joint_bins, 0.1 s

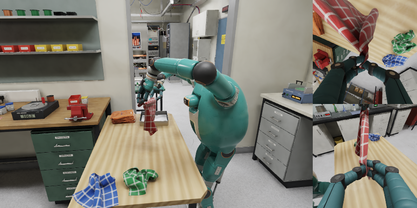R joints 68 89 -54 134 109 -30 76, 387 -98 285, 29 79 -54, 94 -35 -1, 0, tips 0 -1 140, 12 6 144, -12 3 143. L joints 122 71 -88 109 -78 72 173, 490 148 359, 40 -14 -91, -25 93 -26, 0, tips 0 3 141, 12 -7 145, -12 -4 144. Torso joints 482. Base. Camera 495 1114 668, -9 -94 -32, -99 10 -2

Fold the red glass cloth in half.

134 131 128 132 121 124 141 0 128 128 128 128 128 128 128 128 128 128 130 122 130 131 121 129 0 128 128 128 128 128 128 128 128 128 128 128 128 128
